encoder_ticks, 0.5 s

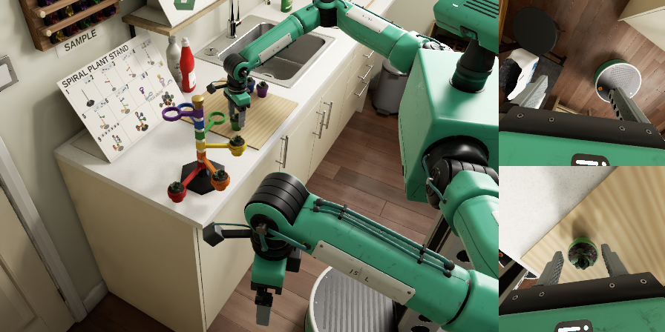R joints 99 40 -118 86 -81 69 3, 657 -268 55, 0 0 -100, 65 -76 0, 63. L joints 6 107 9 104 111 -100 17, 436 547 335, 0 0 -100, 0 -100 0, 110. Torso joints 701. Base. Camera 415 933 979, 11 -72 -69, -98 -18 3
3178,2500,709,3029,1129,2831,2080,63,2113,3268,2154,3233,3307,913,2237,110,701,0,0,2048

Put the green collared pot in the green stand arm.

3186,2495,713,3033,1130,2839,2087,45,2114,3268,2153,3233,3307,912,2237,110,701,0,0,2048
